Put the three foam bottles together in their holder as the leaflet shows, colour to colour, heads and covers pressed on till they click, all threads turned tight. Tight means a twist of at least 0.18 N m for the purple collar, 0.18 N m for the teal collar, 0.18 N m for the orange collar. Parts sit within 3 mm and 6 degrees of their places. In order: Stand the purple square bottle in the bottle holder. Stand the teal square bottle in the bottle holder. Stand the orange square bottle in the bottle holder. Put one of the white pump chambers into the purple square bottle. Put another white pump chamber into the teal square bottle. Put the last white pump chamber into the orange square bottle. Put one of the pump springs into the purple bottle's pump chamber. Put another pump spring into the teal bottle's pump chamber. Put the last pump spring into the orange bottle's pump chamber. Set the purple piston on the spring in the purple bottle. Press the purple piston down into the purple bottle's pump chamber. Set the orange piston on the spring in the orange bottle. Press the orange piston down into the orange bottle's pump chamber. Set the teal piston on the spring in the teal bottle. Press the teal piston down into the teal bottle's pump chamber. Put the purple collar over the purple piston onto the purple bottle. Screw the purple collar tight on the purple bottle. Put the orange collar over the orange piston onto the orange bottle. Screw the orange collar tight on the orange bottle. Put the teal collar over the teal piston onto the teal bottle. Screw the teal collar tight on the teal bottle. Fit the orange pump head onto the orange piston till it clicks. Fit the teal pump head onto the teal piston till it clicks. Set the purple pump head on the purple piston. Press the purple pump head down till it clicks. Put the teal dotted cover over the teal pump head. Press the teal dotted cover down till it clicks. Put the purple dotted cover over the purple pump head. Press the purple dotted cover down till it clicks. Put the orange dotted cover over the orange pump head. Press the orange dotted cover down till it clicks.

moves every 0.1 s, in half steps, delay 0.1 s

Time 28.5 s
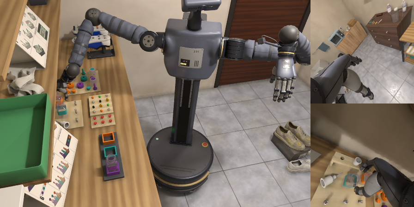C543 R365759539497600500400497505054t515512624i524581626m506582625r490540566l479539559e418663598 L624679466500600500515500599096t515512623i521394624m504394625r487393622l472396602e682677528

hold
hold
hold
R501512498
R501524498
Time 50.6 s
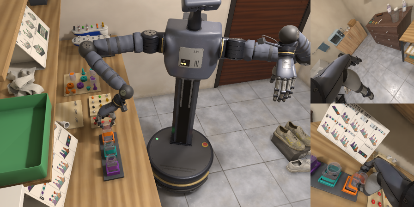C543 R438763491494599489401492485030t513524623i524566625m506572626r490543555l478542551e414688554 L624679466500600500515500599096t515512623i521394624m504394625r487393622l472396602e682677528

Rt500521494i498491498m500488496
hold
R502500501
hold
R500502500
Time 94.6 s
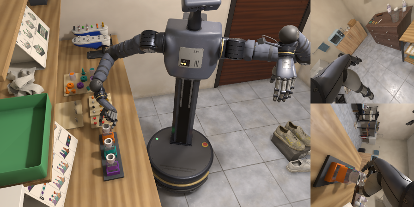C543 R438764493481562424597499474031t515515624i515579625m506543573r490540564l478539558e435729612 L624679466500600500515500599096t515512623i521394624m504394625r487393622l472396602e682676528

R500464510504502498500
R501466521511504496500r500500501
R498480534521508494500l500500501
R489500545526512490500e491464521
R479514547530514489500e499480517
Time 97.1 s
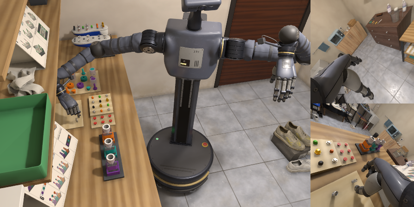C543 R386778527504600496577494436031t515515624i515579625m506543574r490540566l478539560e418711593 L624679466500600500515500599096t515512623i521394624m504394625r487393622l472396602e682676528

R497528500t500512500i500488500
R500530500t500503499i500496499l501500499
R500526500t499500500i500497500l501500500
R500518500t500501500i500497500
R500510500t501507499i501491499m500500498r500500498l500500499e500498497
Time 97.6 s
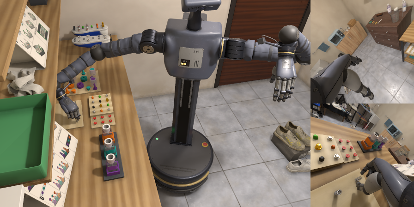C543 R386785527505600496577494436015t515525624i515567625m506543574r490540566l479539560e418714590 L624679466500600500515500599096t515512623i521394624m504394625r487393622l472396602e682676528

Rt501500500i500499500m500501500r501500500l500501500
Rt500501500m500500501r500500501l500500501
Rt499499501m500500501r500500501l500500501
hold
hold
hold
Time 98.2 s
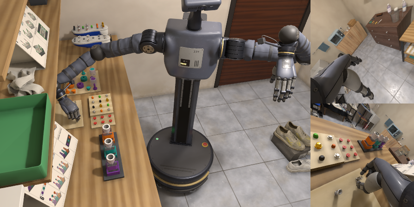C543 R386786527505600496577494436011t515528625i515565625m506544574r490540566l478539560e418714590 L624679466500600500515500599096t515512623i521394624m504394625r487393622l472396602e682676528

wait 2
Rt500506500i500495500
hold
Rt500506500i500495500
Rt500505500i500495500
Rt500505500i501495500
Rt500505500i501494500
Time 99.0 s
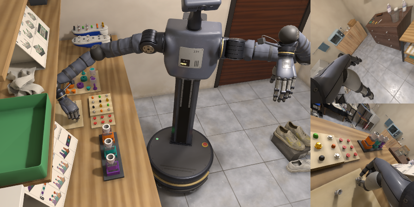C543 R386786527505600496577494436001t515535625i516559626m506543574r490540566l478539560e418714590 L624679466500600500515500599096t515512623i521394624m504394625r487393622l472396602e682676528

Rt501503499i501496499
Rt501507497i501492497m500500497r500500497l501500497
R500494500t501508497
R500478500t501510497i501491497m500500497r500500497
R501468498m500500497r500500497l500500497
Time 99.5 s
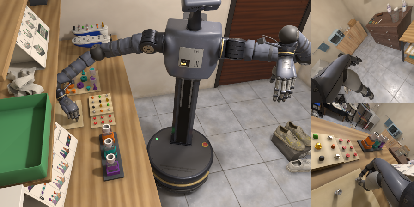C543 R386785527505600496577494436000t515536624i516557626m506544572r490540564l479539557e418714590 L624679466500600500515500599096t515512623i521394624m504394625r487393622l472396602e682676528

R504468495m500500497r500500497
R515474481499496502500
R529484462496492502500m500500497r500501497l501501498
R543494442494488501500
R554498425493488502500
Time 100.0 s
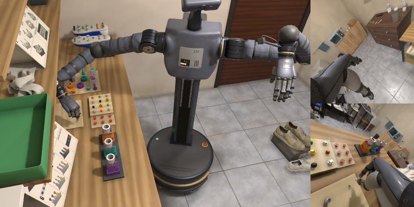C543 R390778521504600495579494440000t515536624i516557626m506544568r490540559l479540554e417711591 L624678466500600500515500599096t515512623i521394624m504394625r487393622l472396602e682676528

R559498419493488502500m500500497r500501499l500501499e497510469
R562498419492490501500e500516466
R559492419492494501500
R559486419493500499500m500501499r499501499l500500499
R558476423493506499500
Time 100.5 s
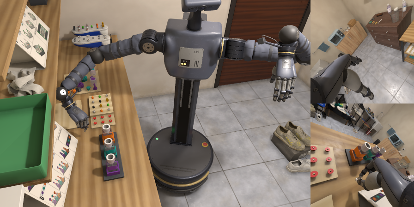C543 R406777499503599489585491447000t515536624i516557626m506544564r490541558l479541553e417715583 L624678466500600500515500599096t515512623i521394624m504394625r487393622l472396602e682676528

R556462427494514501500
R553450430497522497500
R550442433498526496500
R550442433500526497500
R550444433501524498500
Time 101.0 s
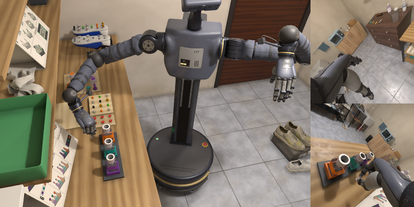C543 R421765479502599486574489434000t515536624i516557626m506545564r490542557l478541552e417717576 L624679466500600500515500599096t515512623i521394624m504394625r487393622l472396602e682676528

R554450428504520498500
R557460425505512497500
R559470422505506497500
R561480420507500498500
R559488422507496498500
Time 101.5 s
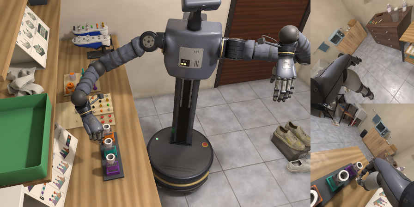C543 R436753458503599490565491425000t515536624i516557626m506545564r490542557l478541552e420721559 L624679466500600500515500599096t515512623i521394624m504394625r487393622l472396602e682677528

R557496425506494499500
R547504437506492499500
R532512459503494500500
R518514478
R505508494500498500500
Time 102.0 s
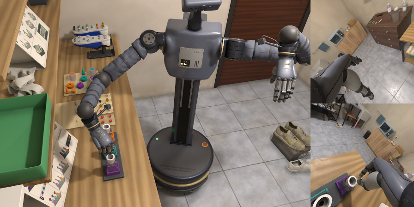C543 R448754442504600496569494428000t515536624i516557626m506545564r490542557l478541552e430723536 L624679466500600500515500599096t515512623i521394624m504394625r487393622l472396602e682676528

hold
hold
hold
R501506511
R500512518
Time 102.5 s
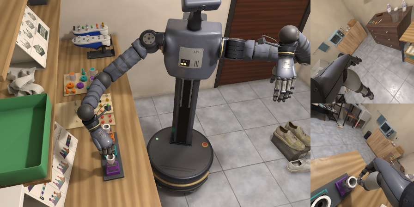C543 R449755441504600496569494428000t515536624i516557626m506545564r490542557l478541552e431724535 L624679466500600500515500599096t515512623i521394624m504394625r487393622l472396602e682677528

R499520514
R499526504
R500532500
R500532500
R500520500
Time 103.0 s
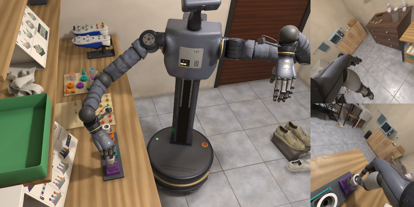C543 R449762444504600496569494428000t515536624i516557626m506545564r490542557l478541552e431726538 L624679466500600500515500599096t515512623i521394624m504394625r487393622l472396602e682677528

Rt502509498
hold
hold
Rt502507498i501494498
Rt500502499i500498499
Rt500499500i500501500
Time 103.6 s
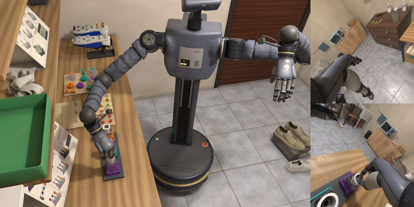C543 R449763444504600496569494428000t515537625i516557626m506545564r490542557l478541552e431727539 L624679466500600500515500599096t515512623i521394624m504394625r487393622l472396602e682677528

Rt500498500i500502500
Rt500496500i500503500
Rt500495500i499505500
Rt500491500i499508500m500500502r500499504l500499503
Rt501491500i499507500m500497505
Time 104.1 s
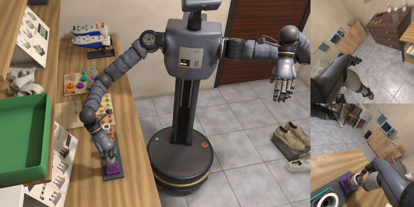C543 R449763444504600496569494428002t515535624i516560625m506545564r490542557l478541552e431727539 L624679466500600500515500599096t515512623i521394624m504394625r487393622l472396602e682677528

Rt501491500i499507500m500499504
Ri500501500r500500502l500500502
R500498500t500496501i500498500m500500502r500500502
R500482500m500500502r500500502l500500502
R499466502m500500502r500500502
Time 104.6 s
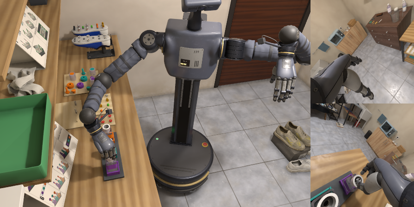C543 R449763444504600496569494428012t515528624i515566625m507544569r490541562l478540556e431727539 L624679466500600500515500599096t515512623i521394624m504394625r487393622l472396602e682677528

R499460502t500501500m500500502r500500502l501500502
R500464500t500504500m500500502r500500502
R500478500m500500502
Rm500500502r500499501l500499501
Rm500500502r500499501
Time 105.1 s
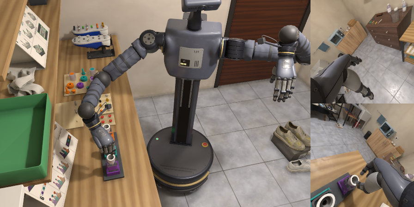C543 R449755444504600496569494428011t515528625i515565625m507543572r490541565l479540558e430724538 L624679466500600500515500599096t515512623i521394624m504394625r487393622l472396602e682676528

Rm499500502
R500498500t500499500i500501500
R499482504497502500500
R495470512493502499500
R483480530484502500500
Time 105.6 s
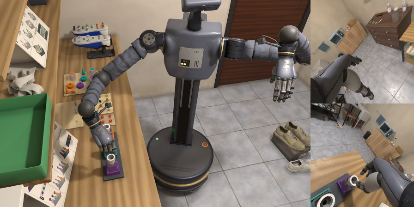C543 R449752444504600494569493428011t515528625i515565625m506543574r490540566l478539559e429724539 L624679466500600500515500599096t515512623i521394624m504394625r487393622l472396602e682677528

R471498551479506501500e461498587
R457516571478508498500
R448526584481510495500
R446528588487512494500
R447524586492512494500e472448609
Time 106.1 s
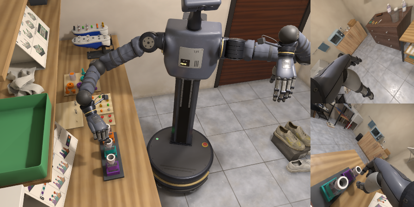C543 R438754461504597476563479425011t515528625i515566625m506543574r490540566l478539559e420722563 L624678466500600500515500599096t515512623i521394624m504394625r487393622l472396602e682676528

R451522579498510493500e479442592
R454520574501508493500e497476573
R452522574502508494500e518524569
R445524582504508495500e530542571
R443524588507506495500
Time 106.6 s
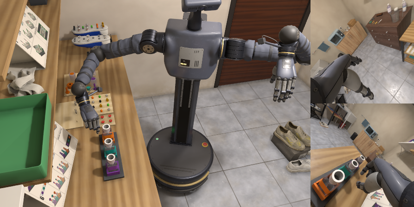C543 R425759482508596473555473421011t515528625i515566625m506543574r490540566l478539559e418715588 L624679466500600500515500599096t515512623i521394624m504394625r487393622l472396602e682677528

R442522589508504496500
R441522587508504499500
R441524587508502499500
R441524587510500500500
R441524584512500502500e511496527
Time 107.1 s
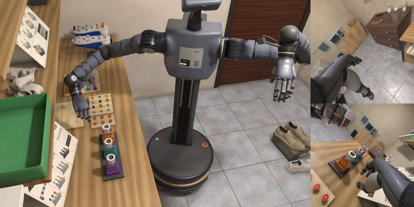C543 R411764504508597477552476418011t515528625i515566625m506543574r490540566l478539559e426722603 L624679466500600500515500599096t515512623i521394624m504394625r487393622l472396602e682677528

R441524584512498502500e505490522
R443522585512496502500
R441522584512496502500
R442524582513496503500
R445526579512494505500
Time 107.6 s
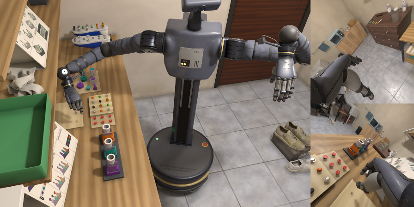C543 R393770529507599487554485417011t515528625i515566625m506543574r490540566l478539559e428721609 L624679466500600500515500599096t515512623i521394624m504394625r487393622l472396602e682677528

R448526576512494505500
R457526561509496505500e491484498
R473524540507496504500
R486518520
R495508506
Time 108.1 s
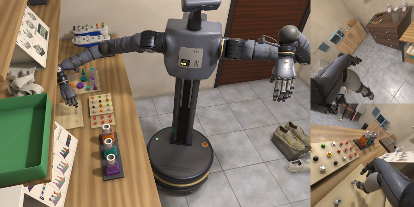C543 R382777546504600495558493419011t515528625i515566625m506543574r490540566l478539559e426718609 L624678466500600500515500599096t515512623i521394624m504394625r487393622l472396602e682676528

hold
hold
R498510499
R497522497
R498528496
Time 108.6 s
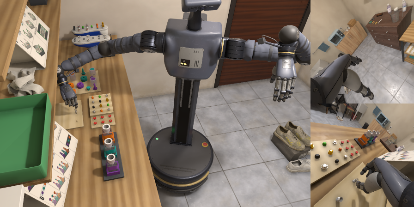C543 R381778546504600495558494419011t515528625i515566625m506543574r490540566l478539559e426718608 L624679466500600500515500599096t515512623i521394624m504394625r487393622l472396602e682676528

R500530497
R500526500
R500518503
R502508501
R500502500
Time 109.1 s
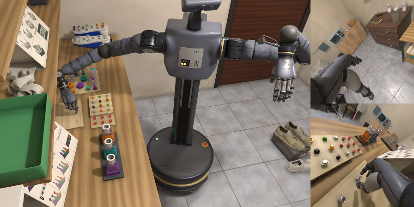C543 R381785545504600495558494419011t515528625i515566625m506543574r490540566l478539559e426721606 L624679466500600500515500599096t515512623i521394624m504394625r487393622l472396602e682676528

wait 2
Rt500505500i500496500
Rt500506500
Rt500506500i500495500
Rt500505500i500495500
Rt500505500i501495500
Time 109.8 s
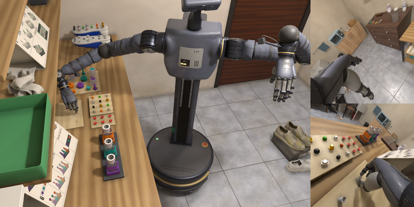C543 R381785545504600495558494419004t515533625i516562625m506543574r490540566l478539559e426721606 L624679466500600500515500599096t515512623i521394624m504394625r487393622l472396602e682676528

Rt500505500i501495500
Rt500501499i500498499
Rt500505498i500494498m500500499r500500499
R500498500t501508497i501492497m501500497r500500497l501500497
R500486500i501494498
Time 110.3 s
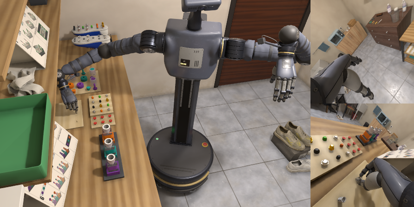C543 R381785545504600495558494419000t515536625i516558625m506543574r490540566l478539559e426721606 L624679466500600500515500599096t515512623i521394624m504394625r487393622l472396602e682676528

R501470498i501494498m500500497r500500497
R506460499m500500497r500500497l501501498
R514454496m500500497l501501498
R538452485499500502500m500500497r500500497l500501498
R564452475496500502500e523498545
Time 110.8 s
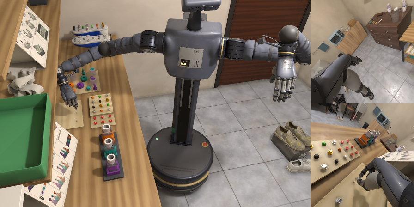C543 R382777545503600495558494419000t515537624i516558625m506543569r490540561l479540555e427719609 L624679466500600500515500599096t515512623i521394624m504394625r487393622l472396602e682676528

R584458468494502501500m500500497r500501498l500501498e531506547
R593468463496500499500e537530531
R596474460494500501500e537538521
R595480457494500501500m500501498r500501499
R595484457496498502500
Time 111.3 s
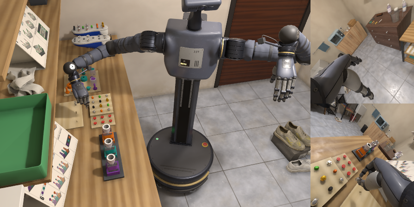C543 R405767536502600491558492419000t515537624i516558625m507544566r490541559l479541553e435723618 L624678466500600500515500599096t515512623i521394624m504394625r487393622l472396602e682676528

R595486457496496502500
R595488454496496502500
R595490451496496502500e497502495
R591492446496494502500e484496484
R587494442496494502500
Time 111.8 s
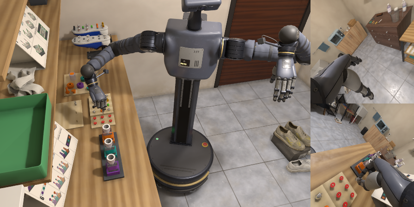C543 R431763523499599488560491421000t515537624i516558625m507545564r490541558l479541553e438726620 L624679466500600500515500599096t515512623i521394624m504394625r487393622l472396602e682676528

R580494434499494502500
R572492425499494502500
R557486412502498501500
R538480407
R513476415503504500500
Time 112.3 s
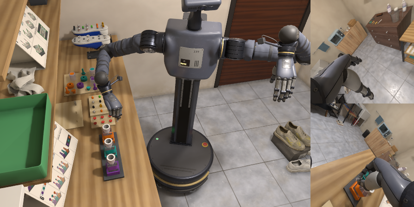C543 R452761503498599488564492424000t515537624i516558625m507545564r490541558l479541553e425722603 L624678466500600500515500599096t515512623i521394624m504394625r487393622l472396602e682676528

R494474425503508497500
R485470430503510497500
R476470431503512497500e492502434
R469472430504512495500e509542435
R468478429505514494500e516550430
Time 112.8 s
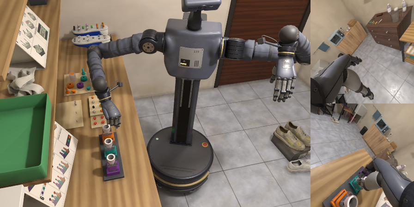C543 R451754482499600491558494419000t515537624i516558625m507545564r490541558l479541553e416712581 L624678466500600500515500599096t515512623i521394624m504394625r487393622l472396602e682676528

R463488428504514495500
R467504439504512495500
R478520464501508498500
R490524487500504500500
R497512497
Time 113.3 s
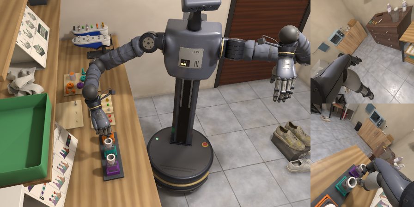C543 R443753466503600496549495413000t515537624i516558625m507545564r490541558l479541553e420722565 L624679466500600500515500599096t515512623i521394624m504394625r487393622l472396602e682677528

hold
R500500500
hold
R501504506
R504510514
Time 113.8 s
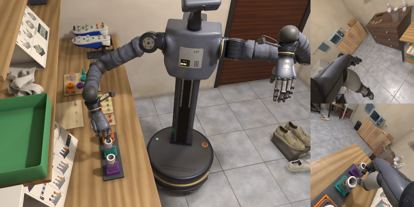C543 R442755466503600495548495413000t515537624i516558625m507545564r490541558l479541553e420723565 L624679466500600500515500599096t515512623i521394624m504394625r487393622l472396602e682677528

R503516515
R501522508
R500528503
R501532498
R501526498
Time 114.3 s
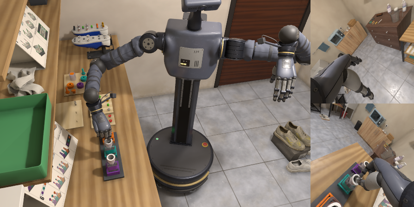C543 R443760468502600495548495413000t515537624i516558625m507545564r490541558l479541553e420724568 L624678466500600500515500599096t515512623i521394624m504394625r487393622l472396602e682677528

R500514500
hold
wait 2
Rt501504499i501496499
Rt500501500i500499500
Rt500499500i500501500
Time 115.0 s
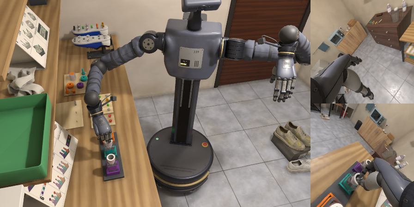C543 R443763468503600495548495413000t515537624i516558625m507545564r490541558l479541553e421725568 L624679466500600500515500599096t515512623i521394624m504394625r487393622l472396602e682677528

Rt500497500i500503500
Rt500496500i499504500
Rt500493500i499506500m500500502r500500502l500499501
Rt500493500i499506500m500501504r500498503l500499504
Rt500492500i499506500m500501504r500498503l500499503
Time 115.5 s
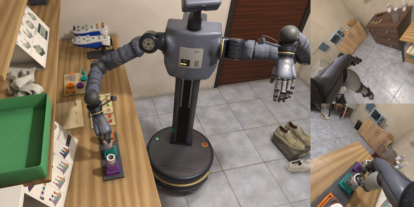C543 R443763468503600495548495413003t515534624i516561625m507545565r490541558l479541553e421725568 L624679466500600500515500599096t515512623i521394624m504394625r487393622l472396602e682677528

Rt499496500i499503500m500499507r500498503l500500503
Ri500499500m500498505r500500502l500500502
R500492500t499499501r500500502
R500476500m499500502r500500502l500500502
R500462500r500500502
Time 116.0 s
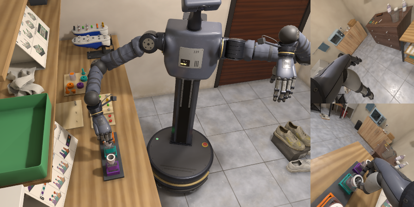C543 R443763468502600495548495413011t515528624i515565625m507543572r490539563l478540557e421725568 L624679466500600500515500599096t515512623i521394624m504394625r487393622l472396602e682677528

R500460503t500501500
R500470500m500500501r500501502l501499501
R500486500
hold
hold
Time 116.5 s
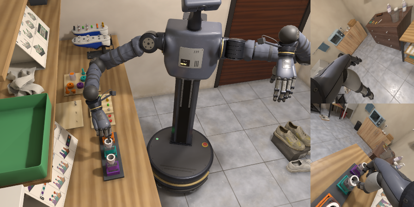C543 R443755468502600495548495413011t515528625i515564625m506543574r490540566l479539559e420722567 L624679466500600500515500599096t515512623i521394624m504394625r487393622l472396602e682677528

R498486509t501500500i500501500
R498474522
R493480546
R488494568498498499500
R486504574e493472577
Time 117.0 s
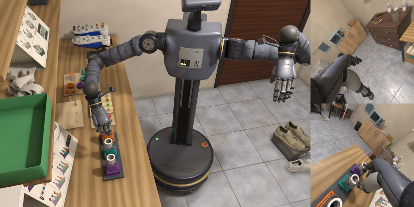C543 R442751473502600495548495413011t515528625i515565625m506543574r490540566l479539559e417717573 L624679466500600500515500599096t515512623i521394624m504394625r487393622l472396602e682677528

R483510571500496500500e516524568
R479518573e531550567
R472522581503498500500e537550572
R466524588503498500500
R458524592
